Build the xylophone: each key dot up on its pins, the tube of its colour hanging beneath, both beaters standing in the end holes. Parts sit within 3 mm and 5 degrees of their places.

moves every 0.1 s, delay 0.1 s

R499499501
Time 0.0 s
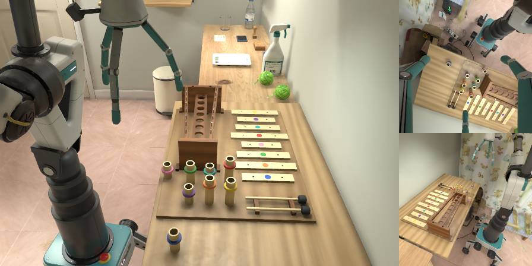C536 R468581394500600500517500599175t500404700i583548700m417548700e417523323

R501502501500498500500t500506500i495497500m505497500
R503506500500495500500t500512500i490494500m510494500
R507513498500490500500t500512500i490494500m510494500
R510520496500484500500t500511500i491495500m509495500
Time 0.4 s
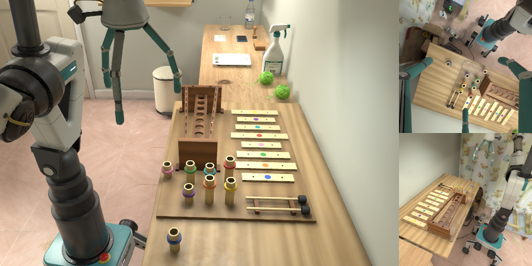C536 R469583394500600500512500599157t500415700i574542700m426542700e418524322

R513526495500480500500t500511500i490495500m510495500
R515530494500477500500t500511500i490495500m510495500e516520488
R516531494500477499500t500511500i491495500m509495500e516521488
R516531494500476499500t500511500i491494500m509494500e516522488
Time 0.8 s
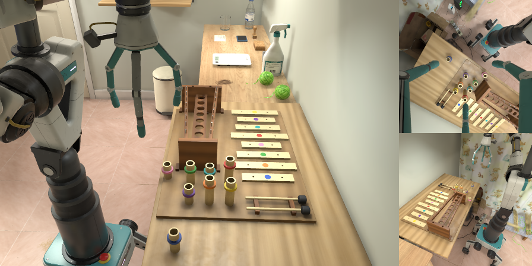C536 R474592392499600500490500599133t500427700i563537700m437537700e422528320

R516530494500476499500t500511500i491494500m509494500
R515531494499476500500t500511500i490494500m510494500
R515530494499477500500t500511500i490494500m510494500
R515529494500478500500t500511500i490494500m510494500
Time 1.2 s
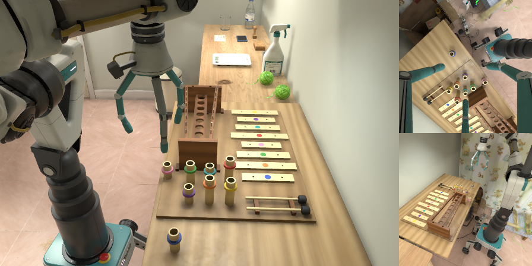C536 R480604389499600500459500591102t500443700i550529700m450529700e429535317

R513525495500481499500t500511500i490494500m510494500
R510519496500486499500t500512500i490494500m510494500e508516493
R505511498500491499500t500512500i490494500m510494500
R502505500t500512500i489494500m511494500
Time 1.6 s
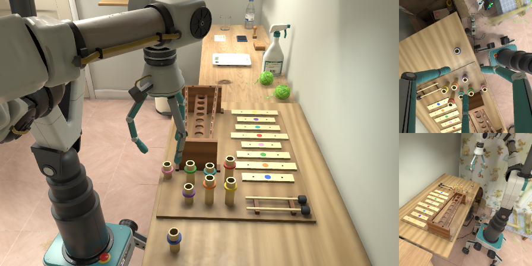C536 R485612387500600500442500582073t500458700i538522700m462522700e432539316

R500501501500498500500t500512500i489494500m511494500
Rt500513500i489494500m511494500
Rt500501500i494497500m506497500
Rt500511497i487492496m513492496
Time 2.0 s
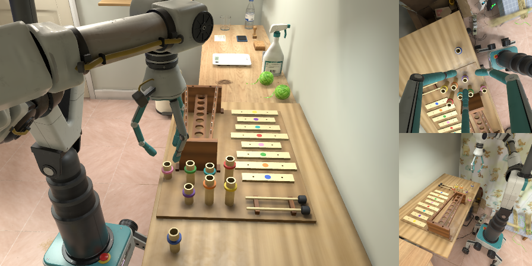C536 R485612387500600500441500581044t500472700i525515700m475515700e432540315

Rt500504500i498499500m502499500
Rt500505499i494497499m506497499
R498498502t500515496i481489494m519489494
R498497503t500500501i500500501m500500501
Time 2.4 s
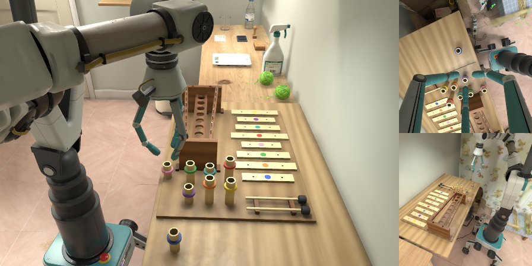C536 R485612387500600500441500581032t500477699i519511699m481511699e432540315

Rt500496502
Rt500490503
hold
hold
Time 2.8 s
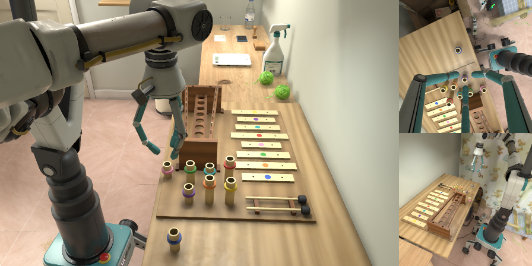C536 R485612387500600500441500581034t500476700i520512700m480512700e432540316

hold
B500501500
B501508503
B501521509
B502536514
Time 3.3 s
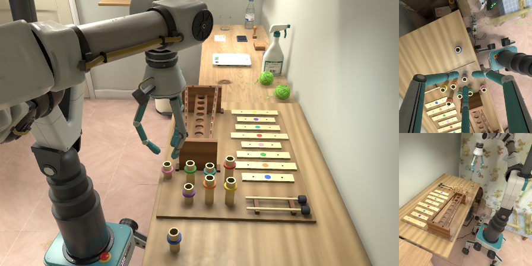C536 R486612390500600501440499580034t500476700i520512700m480512700e435539320

B502548518
B503556522
B503560524
B503560524
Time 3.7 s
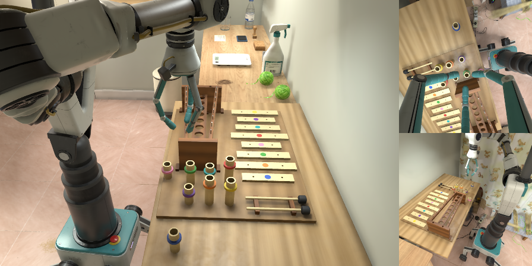C536 R494612422500600500435500576034t500476700i520512700m480512700e449538348

B502556523
B502549520
B502539517
B501527512
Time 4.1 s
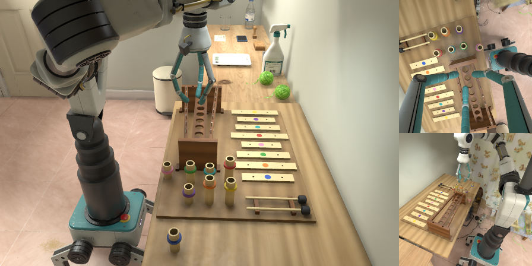C536 R499612451500600500430500572034t500476700i520512700m480512700e457540371

B500514506
hold
hold
hold
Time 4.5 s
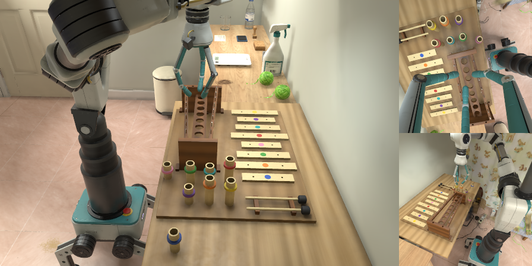C536 R500612454500600500430500571034t500476700i520512700m480512700e458540374

hold
hold
hold
hold
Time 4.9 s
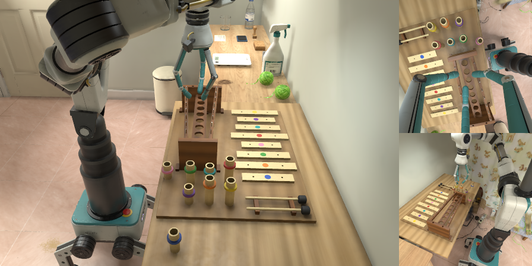C536 R500612453500600501430499571034t500476700i520512700m480512700e458540375

hold
hold
hold
hold
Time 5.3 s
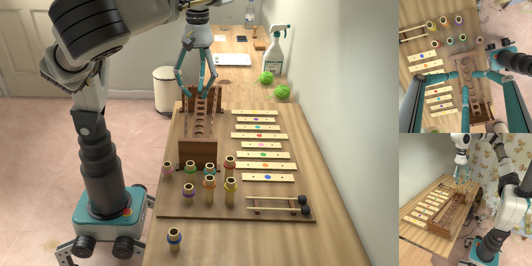C536 R500612454500600500430500571034t500476700i520512700m480512700e459540376

R499499500
R500498498
R501498495499501499500
R502497491e490500493
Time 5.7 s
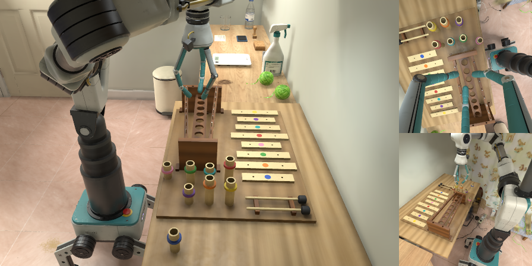C536 R500612453500600500430500571034t500476700i520512700m480512700e458540375

R502496488499502499500e487498493
R502496485499502498500e484498492
R503495482499502498500e482499491
R503495479499502498500e480500489
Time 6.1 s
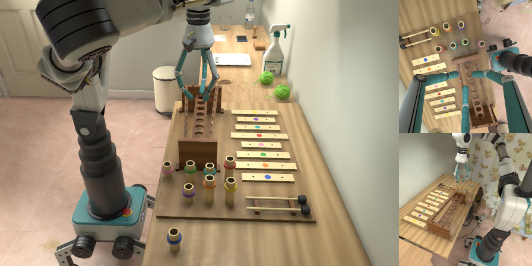C536 R501611449501600499431502573034t500476700i520512700m480512700e455539374

R503494476499502498500e478501488
R503494474499503497500e476502487
R502494471500503497500e474503487
R502494469500503497500e472504487
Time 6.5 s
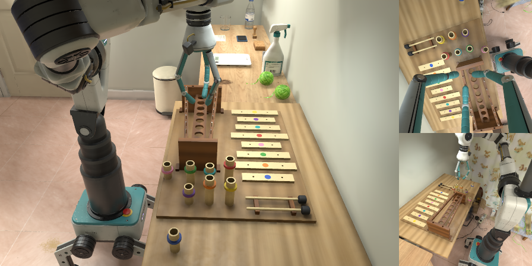C536 R503609439505600499434504575034t500476700i520512700m480512700e446538369

R501495467500503498500e470505486
R500495466500503497500e470507486
R499496465501503497500e468509485
R497496465502503497500e468512485
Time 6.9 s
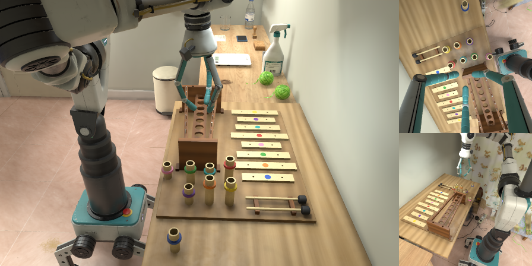C536 R504608428507600499436505577034t500476700i520512700m480512700e438539366

R496499464503502498500e468515485
R496501465503502498500e468519484
R495503466503501498500e469521485
R494504468504500497500e470524485
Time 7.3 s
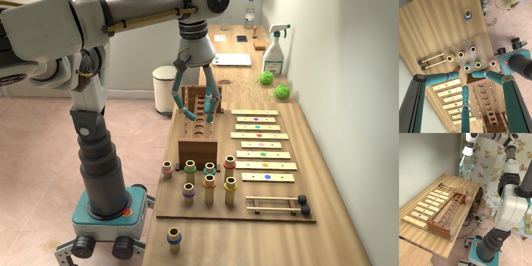C536 R504608416510599503439503579034t500476700i520512700m480512700e427544361

R493507470505499498500e472527485
R494510473506498498500e475531485
R495513476506497498500e478533486
R496515480506496498500e481535487
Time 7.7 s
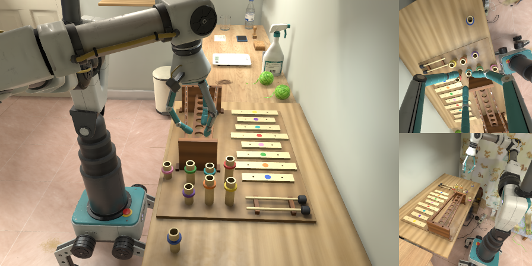C536 R502612404513598512437499578034t500476700i520512700m480512700e415555354

R497517485506494497500e485537488
R498519489507493497500e488539489
R500520494507491498500e494539490
R502521499507490498500e499540491
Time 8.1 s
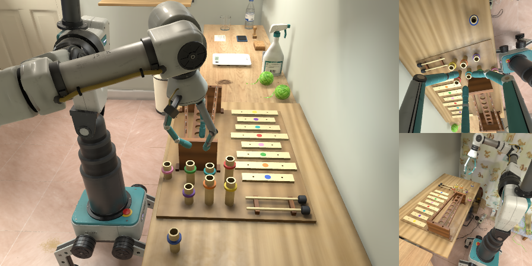C536 R501618400515597521431495572034t500476700i520512700m480512700e411567351

R505522504507489498500e505538493
R507522509506487497500e508537494
R509521513506486497500e512532496
R511520517505484496500e516529497
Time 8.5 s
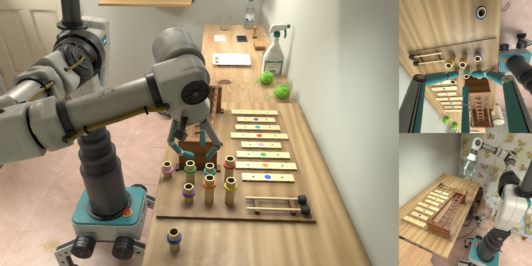C536 R504626402514594531421491561034t500476700i520512700m480512700e414580348

R512519521504484497500
R512518524503483496500
R513516526502482496500
R513514527502481496500e527518502
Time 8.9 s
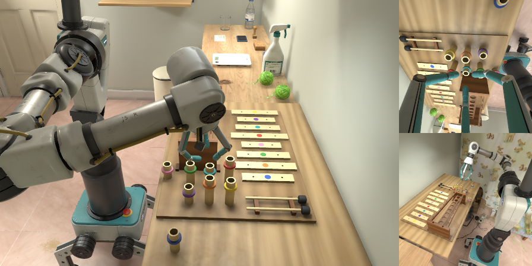C536 R507632409511592537411492546034t500476700i520512700m480512700e420588348

R514512529501480496500e529505503
R514510529499480496500e529498504
R513509530498479495500e530498505
R513508529496479496500e532497506
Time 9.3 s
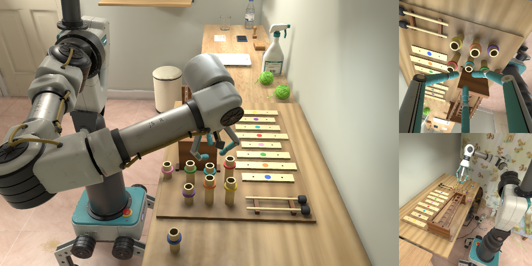C536 R512637420505592540402496521034t500476700i520512700m480512700e433592350

R511506526496481496500e530495507
R510504523495481496500e528492507
R510503521494482496500e527488508
R509502518493482496500e525486508
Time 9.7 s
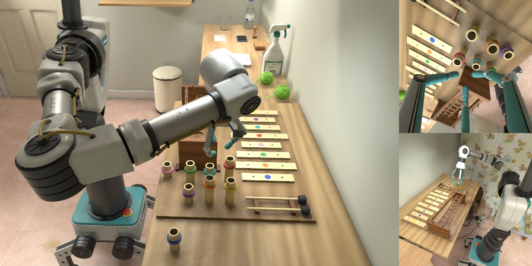C536 R516639427501593536400501498034t500476700i520512700m480512700e444590353

R508501515492483496500e524482509
R507501512492484497500e522482509
R507499509492486497500e519480509
R506498507492487497500e517480509
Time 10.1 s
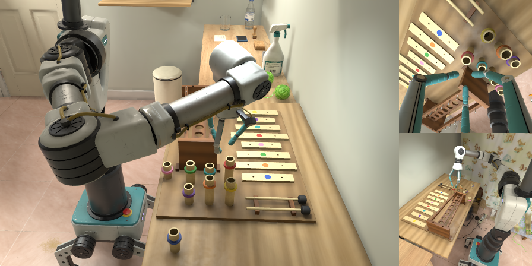C536 R519640431498596527402504479034t500476700i520512700m480512700e452583356

R506497504492488497500e515479509
R506497502491488497500e512478508
R506497500491489498500e511479508
R504496498492490498500
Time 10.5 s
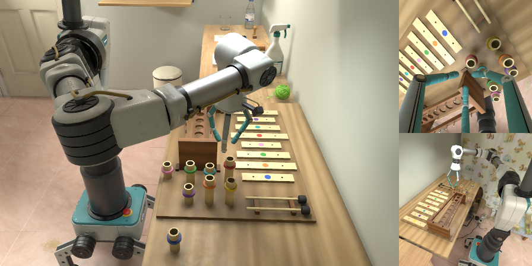C536 R521640431498599517407504464034t500476700i520512700m480512700e457576360

R504496497492492498500
R503496496493493498500
R504495496493494498500e502479507
R503495495494494499500e501477506
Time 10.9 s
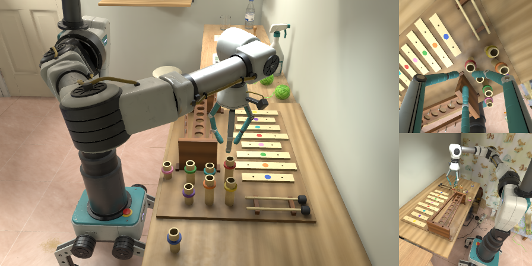C536 R523639429499600508410503456034t500476700i520512700m480512700e460571362

R502494496494495499500e502478507
R501495496495496499500e501485505
R501496496496497499500
R501497497497498500500
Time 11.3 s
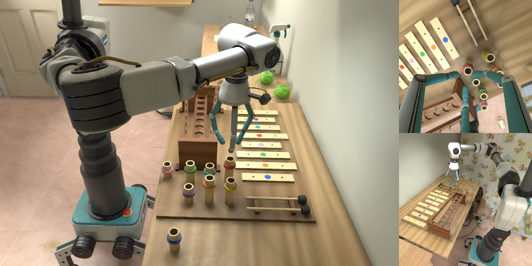C536 R524638427500600502413501451034t500476700i520512700m480512700e460564364

R500498498498499500500
hold
hold
R499498501
hold
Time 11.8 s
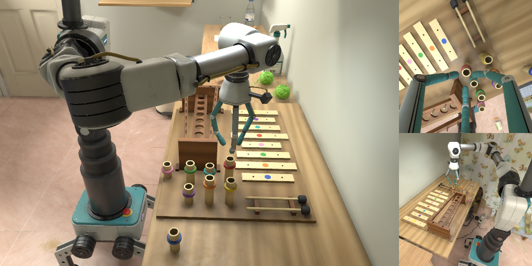C536 R524637426500600500413500450034t500476700i520512700m480512700e460564364

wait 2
R499507501
R499516500
R499524499e499508497
R499527499499499499500
